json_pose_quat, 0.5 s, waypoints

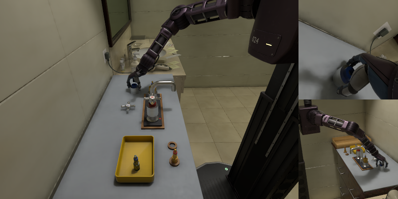R 539 -373 865, 0 0 -100, 76 -65 0, 62, tips 12 2 104, 20 77 105, 5 77 105, -8 33 55, -18 33 50. Base. Camera 504 477 1321, -5 -84 -54, -100 8 -3
{"arm": {"position": [0.539, -0.373, 0.865], "rotation": [0.001, 0.908, 0.419, -0.002], "gripper": 0.062, "thumb": [0.012, 0.002, 0.104], "index": [0.020, 0.077, 0.105], "middle": [0.005, 0.077, 0.105], "ring": [-0.008, 0.033, 0.055], "little": [-0.018, 0.033, 0.050]}, "base": [0.000, 0.000, 0.000]}

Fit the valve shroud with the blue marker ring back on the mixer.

{"arm": {"position": [0.538, -0.372, 0.866], "rotation": [0.001, 0.908, 0.419, -0.001], "gripper": 0.051, "thumb": [0.013, 0.009, 0.104], "index": [0.020, 0.072, 0.105], "middle": [0.005, 0.072, 0.105], "little": [-0.018, 0.033, 0.049]}}
